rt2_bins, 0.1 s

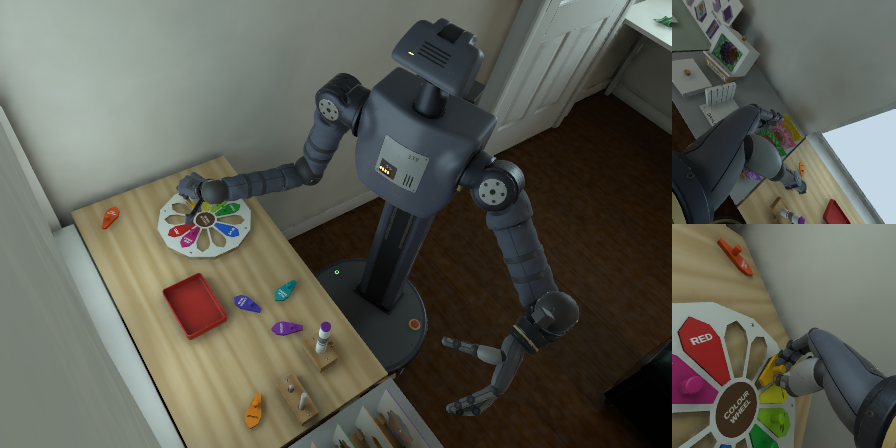R 310 -563 53, -32 -20 -93, 12 -98 17, 7, tips 15 34 124, 24 58 125, 6 55 125, -10 41 63, -21 39 57. L 520 348 447, 42 -79 -45, -73 -59 35, 96, tips 15 12 123, 21 -106 124, 4 -106 125, -13 -107 122, -28 -104 102. Base. Camera 992 291 1317, -56 -28 -78, -57 81 12

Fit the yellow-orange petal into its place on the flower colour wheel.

0 127 128 127 129 128 128 245 128 128 128 128 128 128 128 128 128 128 128 128 128 128 128 128 128 128 128 128 128 0 128 128 128 128 128 128 128 128 128 128 128 128 128 128 128 128 128 128
